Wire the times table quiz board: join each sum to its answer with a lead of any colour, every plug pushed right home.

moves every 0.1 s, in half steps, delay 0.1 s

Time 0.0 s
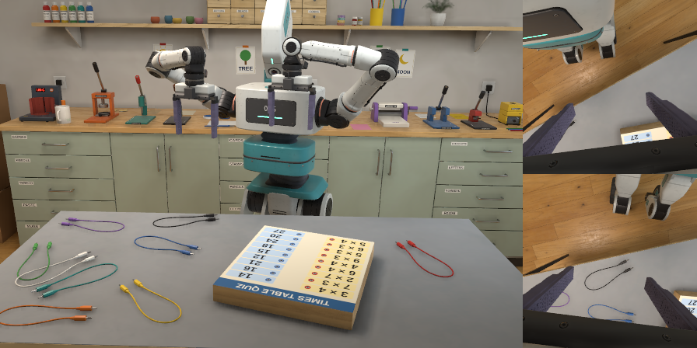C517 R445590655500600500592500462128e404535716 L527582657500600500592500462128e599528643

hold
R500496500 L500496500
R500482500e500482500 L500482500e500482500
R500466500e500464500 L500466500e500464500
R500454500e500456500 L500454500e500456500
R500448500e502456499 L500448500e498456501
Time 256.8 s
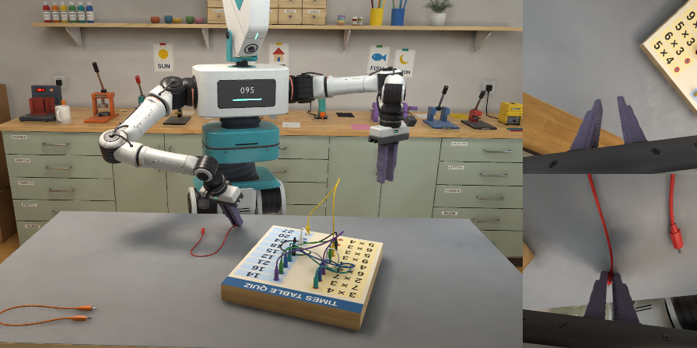C517 R483653615533585542414509551011e388586607 L598612604500600500418500442028e614545678

R502450428468470470500
R502462412462466468500
R500470404458466468500
R500474400456466469500
R500476400455466471500
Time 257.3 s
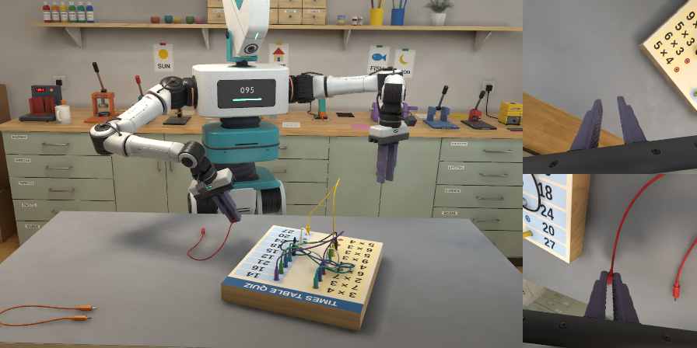C517 R483642592548585523412546513011e383581608 L598612604500600500418500442028e614545678

R503476401452466475500
R506474402451466477500
R511474404449468478500
R526472415447468479500
R542470430448470481500e516502491
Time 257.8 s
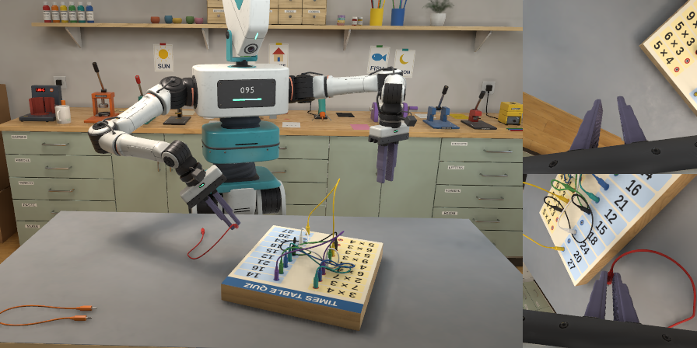C517 R485636567560580504426558467011e382580608 L598612604500600500418500442028e614545678

R563470453447470483500
R582472478444472487500
R594476497444474487500
R599478503445474489500
R596488500443474490500
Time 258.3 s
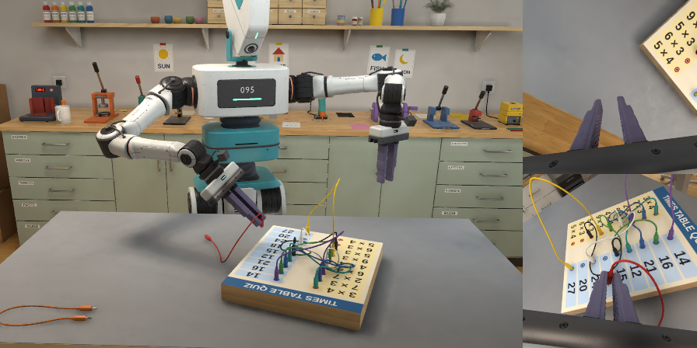C517 R505628559572568484448537423011e389583605 L598613604500600500418500442028e614545678

R591500494444478491500
R576524489454484494500
R558542488466488497500
R535544489480494498500
R517534493491498499500
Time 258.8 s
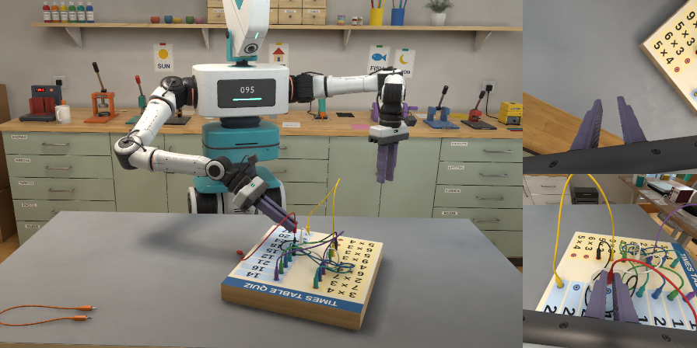C517 R527633557579554472465502406011e402591603 L598613604500600500418500442028e614545678

R506520498
hold
hold
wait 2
R499504498
R499510498
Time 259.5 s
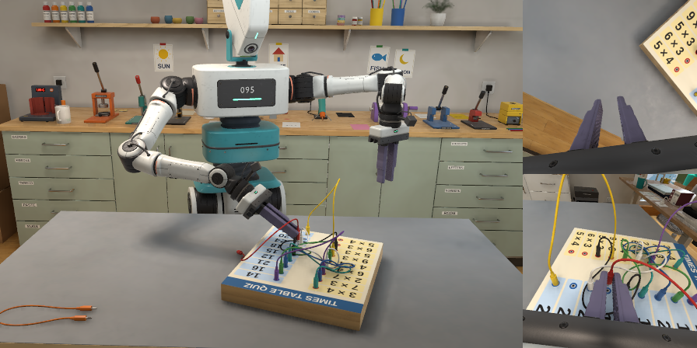C517 R528636556579554471465500406011e405594604 L598612604500600500418500442028e614545678

R500514500
R500516500
R500518500
R500520500
R502518499
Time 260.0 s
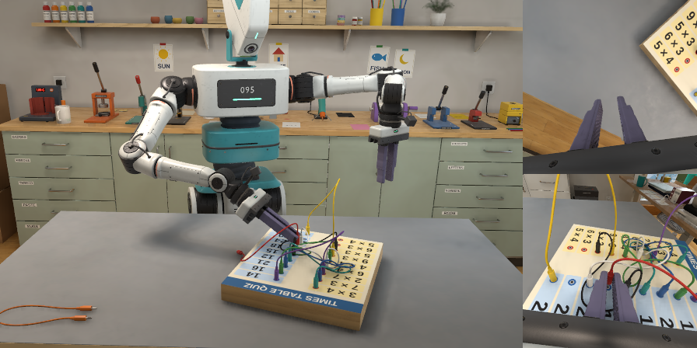C517 R528641556579554471465500406011e406595605 L598612604500600500418500442028e614545678

R500516500
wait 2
R498512501
hold
R498514501
R498522501e501498497
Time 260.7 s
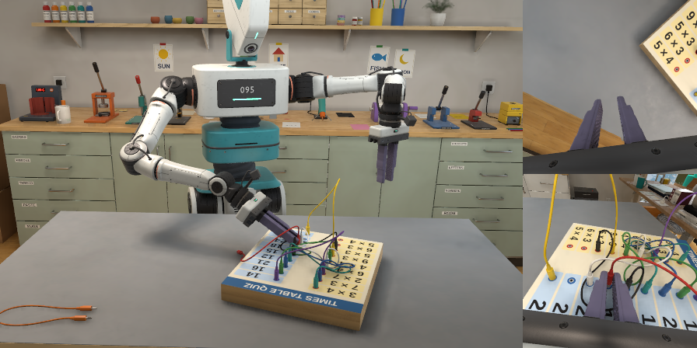C517 R528642556580552470465500406011e406596605 L598612605500600500418500442028e614545678

R496532502
R494536501
R494546501
R492548501
hold
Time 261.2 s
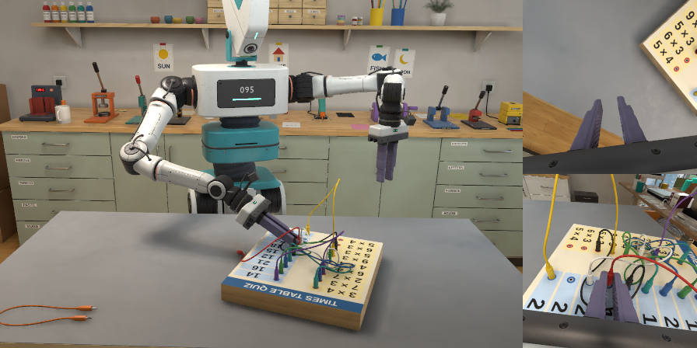C517 R528643556582549470465500406011e406597606 L598612605500600499418500442028e614545678

hold
hold
R498524501
R498516501
R500506500
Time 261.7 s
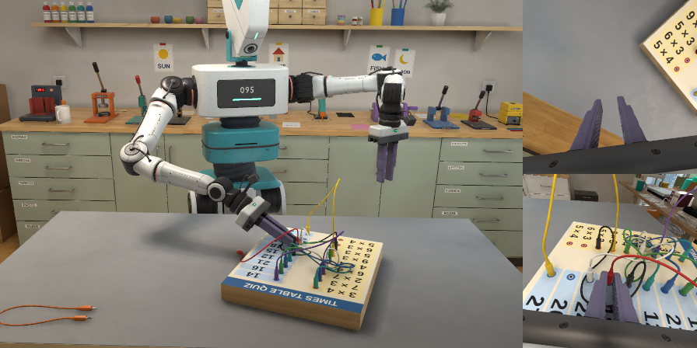C517 R528644556581550470465500406010e406597606 L598612605500600500418500442028e614545678

R502498499
R502496499
hold
hold
R502496499499500498510
hold
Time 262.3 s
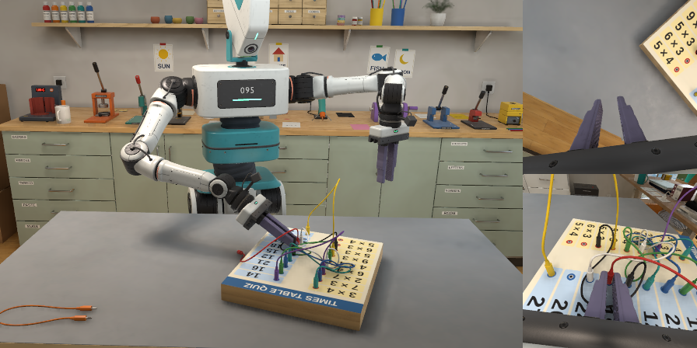C517 R528644556579554471465500406011e406596605 L598612604500600500418500442028e614545678

hold
hold
hold
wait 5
R498502501
hold
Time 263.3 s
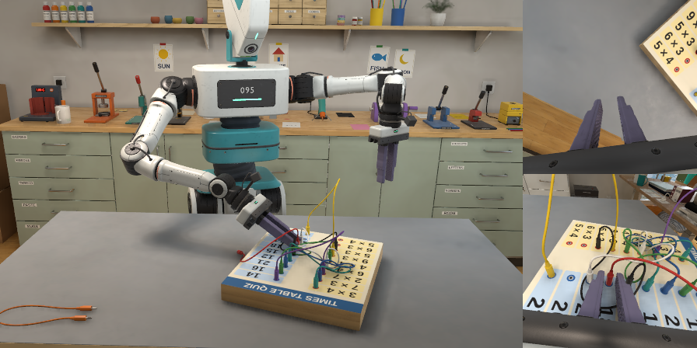C517 R528644556579553471465500406021e406596605 L598612604500600500418500442028e614545678

hold
hold
R493492503
R483482505
R470468511
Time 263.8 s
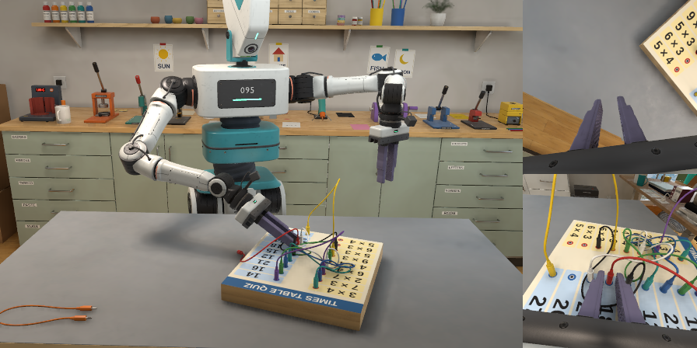C517 R527643556579553470465500406021e405596605 L598613604500600500418500442028e614545678

R461454515503500503507
R460442513511502510500
R464434511521504519500
R468440512530508530500e512430462
R472448512539512540500
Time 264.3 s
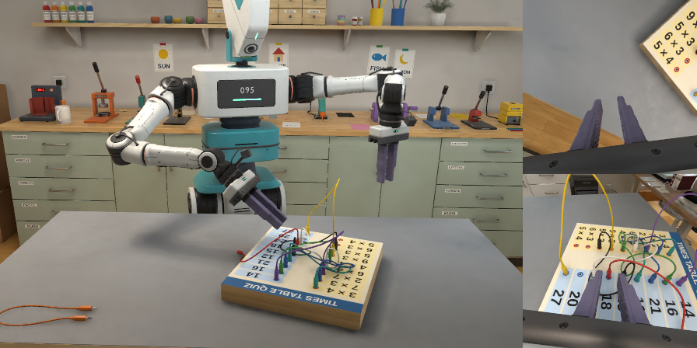C517 R515627560570568476461509408028e398584601 L598612604500600500418500442028e614545678

R472466512541514545500
R468486512542516547500
R462508514538518549500
R459526516536518548500
R458536514534518549500
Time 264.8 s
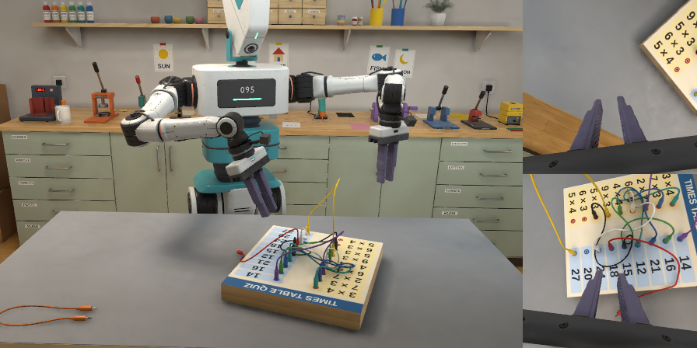C517 R507624563536593497443520420028e412571593 L598613604500600500418500442028e614545678

R456540514531520552500
R455542517529520553500
R452544516527520552500
R451546517520516546500
R452546516513512536500
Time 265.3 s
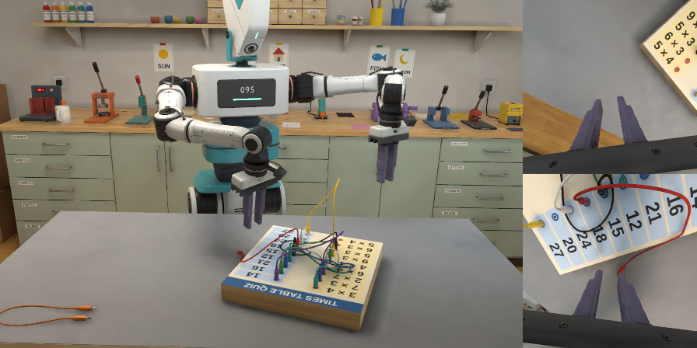C517 R495635568491597524422508438028e436567592 L598612604500600500418500442028e614545678

R462538512507508521500
R475526507503504507500
R487514501501500502500
hold
hold
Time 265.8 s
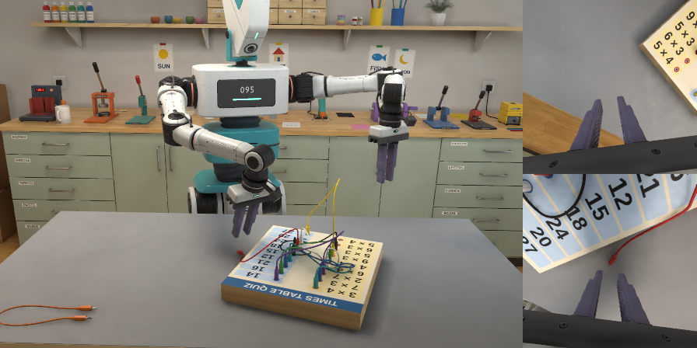C517 R487643570479593530419500442028e441571594 L598612604500600500418500442028e614545678

hold
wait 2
R499502498495510498500
R498508496489520496500
R496520495489526494500
R498530494488528492500
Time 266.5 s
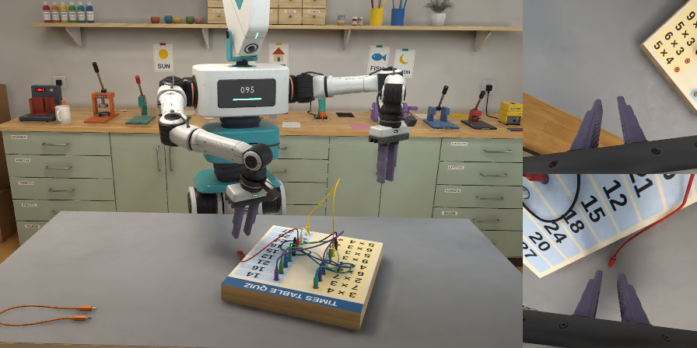C517 R487644570484595526413499450028e435572593 L598612604500600500418500442028e614545678

R500540496491522493500
R499550498496512495500
R499550498
R500546500
R500532500
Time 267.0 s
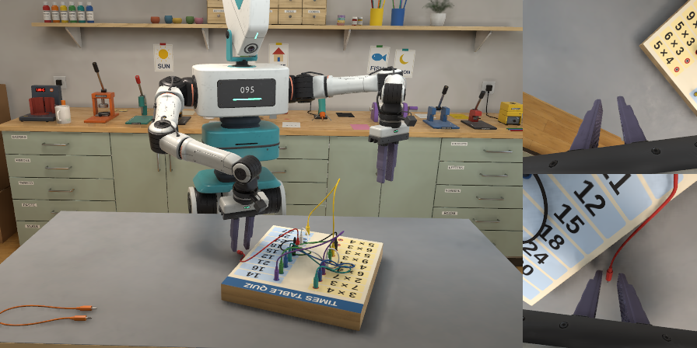C517 R487656569491597523407501462028e432578594 L598612604500600500418500442028e614545678

R500518500498500501500
R502506499
R502504499
hold
R500504500500500500473
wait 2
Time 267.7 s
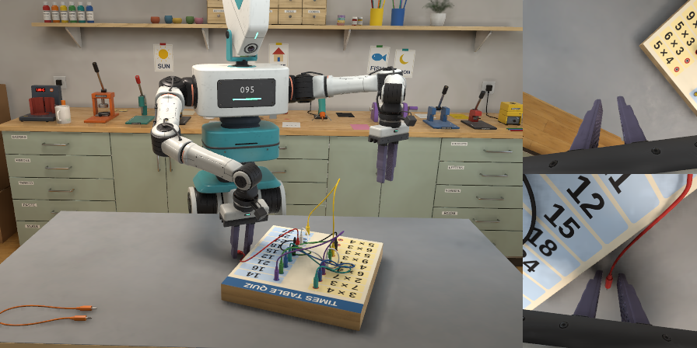C517 R487659569491597522407500462027e432579595 L598612605500600500418500442028e614545678

hold
hold
hold
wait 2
R508488503499498498500
R516466506497496493500
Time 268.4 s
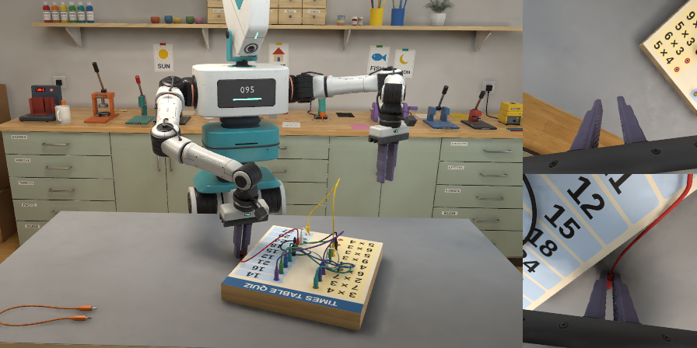C517 R487659569491597522407500462011e432578595 L598612604500600500418500442028e614545678

R527434508492490482500
R538412512488484472500
R548402516484478468500
R558402519482476462500
R571410519479474461500
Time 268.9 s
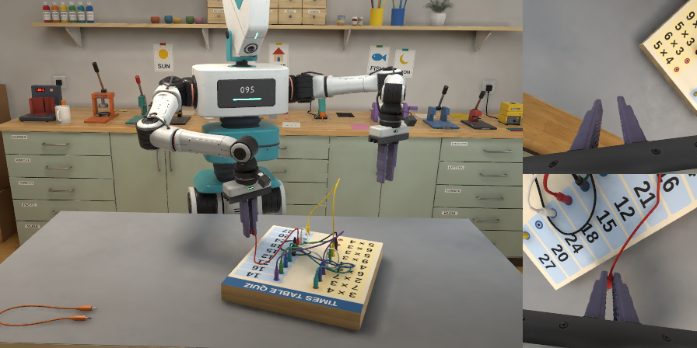C517 R497638572511599510416515448011e419571593 L598612604500600500418500442028e614545678

R582420519475474463500
R592430513473476464500
R597438504471476462500
R603454493469476463500
R608470482467478464500
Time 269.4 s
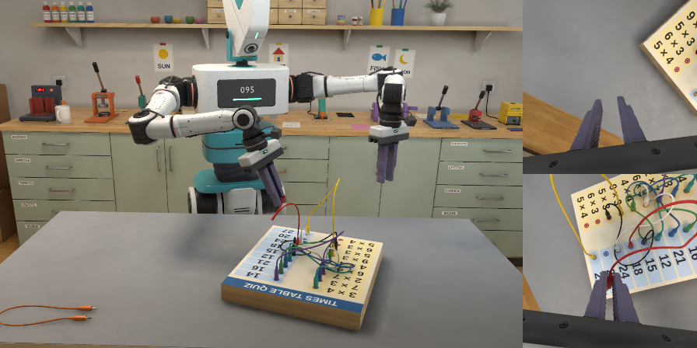C517 R522618575545589492438524425011e419570592 L598612604500600500418500442028e614545678

R609490471463480466500
R609508464462482468500
R598534464462484468500
R581560470462484468500
R560576477467488475500
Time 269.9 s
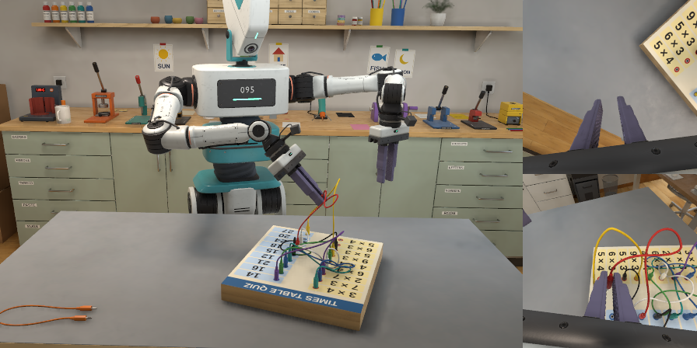C517 R551620566571566476460511409011e429582596 L598613604500600500418500442028e614545678

R541580484475492482500
R527564491485496491500
R514544492494500496500
R505522496
hold
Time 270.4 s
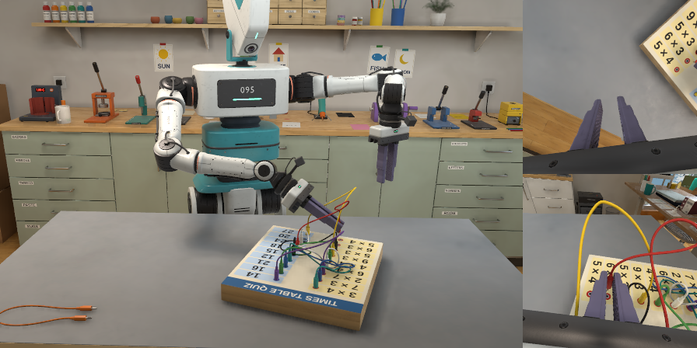C517 R559636563580552470465500406011e433592601 L598612604500600500418500442028e614545678

hold
hold
R500502500
hold
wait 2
R500504500
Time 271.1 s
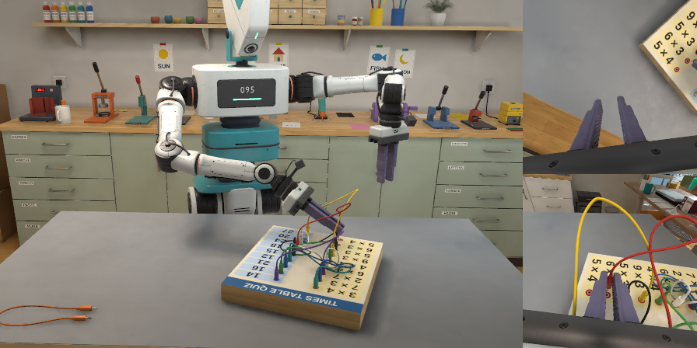C517 R559636563580552470465500406011e433592601 L598612604500600500418500442028e614545678

R500510500
R500516500
R498518501
R497518499
R499518498
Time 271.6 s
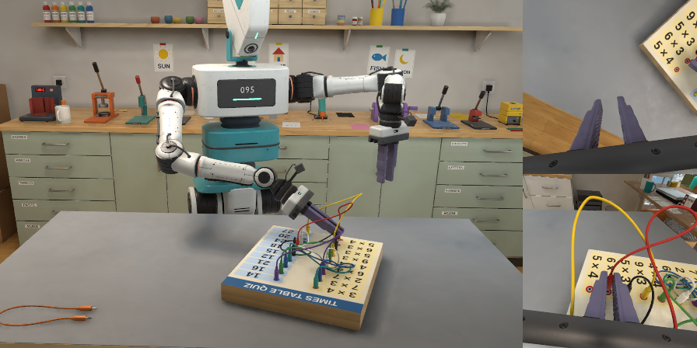C517 R559640563580553470465500406011e433594602 L598612604500600500418500442028e614545678

R500516500
R500516500
hold
hold
hold
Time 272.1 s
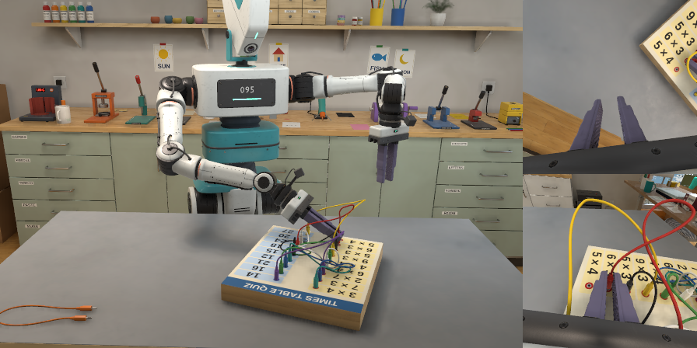C517 R559642563580552470465500406011e434595603 L598612604500600500418500442028e614545678

R500506500501500502500
R500508500
R498516501
R496526502
R494534502e501504502
R494542502
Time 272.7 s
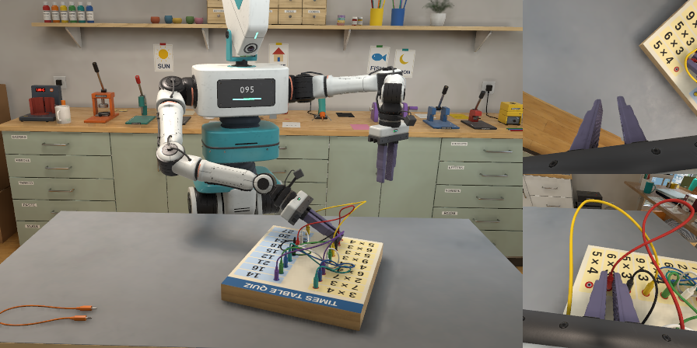C517 R559643563581551470465499406011e434596603 L598612605500600500418500442028e614545678

R494536502
hold
hold
R494526502
R496518502
R498508501
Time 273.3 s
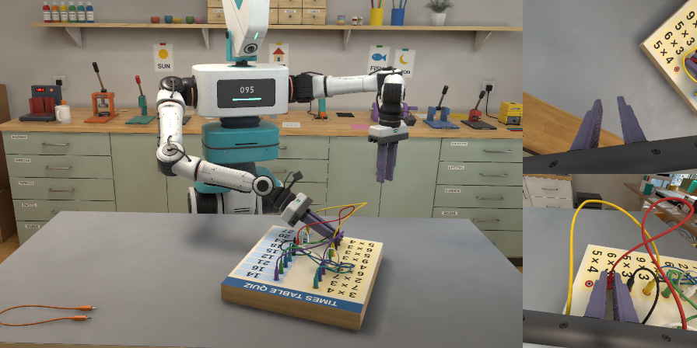C517 R559644563581550470465499406011e434596603 L598612605500600500418500442028e614545678

R498500501
R498498501
R498496501
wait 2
R498496501500500500510
hold
